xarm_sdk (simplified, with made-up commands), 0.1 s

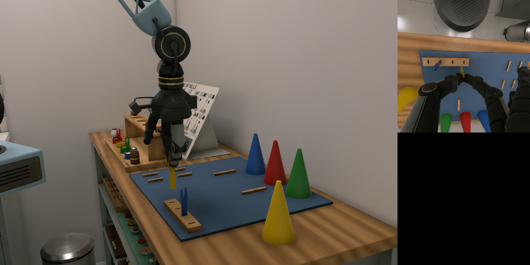R 407 -305 151, 6 10 -99, 49 86 12, 0, tips 0 -13 176, 30 118 162, 0 9 178, -30 119 162. Base. Camera -261 -901 411, 78 59 -22, 60 -80 -4
arm.set_servo_cartesian([406.9, -305.2, 150.9, 173.1, -0.1, 150.3])
arm.set_gripper_position(0)
arm.move_thumb(0.0, -12.6, 175.6)
arm.move_index(30.3, 118.1, 162.3)
arm.move_middle(0.0, 8.6, 177.7)
arm.move_ring(-30.3, 118.8, 161.9)
base.move(0.0, 0.0, 0.0)

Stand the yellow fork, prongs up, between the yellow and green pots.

arm.set_servo_cartesian([437.4, -253.7, 176.3, 173.0, -0.3, 150.4])
arm.move_thumb(0.0, -2.7, 171.7)
arm.move_index(30.3, 110.4, 168.1)
arm.move_middle(0.0, -5.2, 171.4)
arm.move_ring(-30.3, 110.7, 167.9)
